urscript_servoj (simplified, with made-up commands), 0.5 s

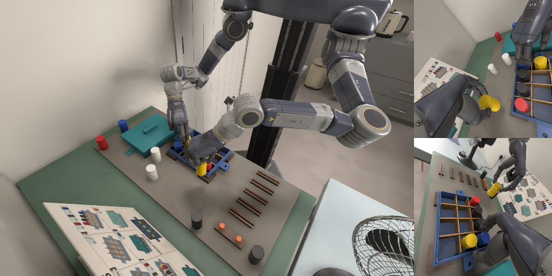R joints 53 34 -59 100 53 -84 -33, 475 -167 104, 1 0 -100, 61 79 1, 53, tips 15 13 124, 24 81 125, 6 81 126, -10 42 60, -22 40 54. L joints 25 73 -79 77 70 -59 2, 578 13 162, 1 0 -100, -67 75 0, 28, tips 15 -24 124, 24 -67 125, 7 -67 125, -10 -43 56, -22 -42 51. Torso joints 598. Base. Camera 888 269 656, -57 -43 -70, -62 79 2
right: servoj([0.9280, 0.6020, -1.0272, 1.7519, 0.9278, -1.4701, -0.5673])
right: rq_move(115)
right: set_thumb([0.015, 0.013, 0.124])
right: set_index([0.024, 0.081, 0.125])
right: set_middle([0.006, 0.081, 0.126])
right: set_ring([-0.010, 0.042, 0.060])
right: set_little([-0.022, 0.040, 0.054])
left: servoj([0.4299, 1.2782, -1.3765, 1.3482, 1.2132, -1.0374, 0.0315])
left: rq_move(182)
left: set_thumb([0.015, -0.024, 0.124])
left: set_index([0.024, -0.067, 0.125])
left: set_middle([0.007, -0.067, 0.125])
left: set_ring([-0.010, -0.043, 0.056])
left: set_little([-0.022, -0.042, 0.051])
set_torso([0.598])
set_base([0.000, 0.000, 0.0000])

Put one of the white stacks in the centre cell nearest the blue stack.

right: servoj([0.6933, 0.8958, -0.8861, 1.2336, 1.1145, -1.3472, -0.7387])
right: rq_move(107)
right: set_thumb([0.015, 0.011, 0.124])
right: set_index([0.024, 0.082, 0.125])
right: set_middle([0.006, 0.082, 0.125])
right: set_ring([-0.010, 0.040, 0.066])
right: set_little([-0.021, 0.038, 0.059])
left: servoj([0.5429, 1.1612, -1.5276, 1.7527, 0.9862, -1.0614, 0.3130])
left: rq_move(222)
left: set_thumb([0.016, -0.042, 0.120])
left: set_index([0.022, -0.058, 0.123])
left: set_middle([0.006, -0.059, 0.122])
left: set_ring([-0.010, -0.042, 0.056])
left: set_little([-0.021, -0.041, 0.051])
set_base([0.000, 0.000, -0.0001])
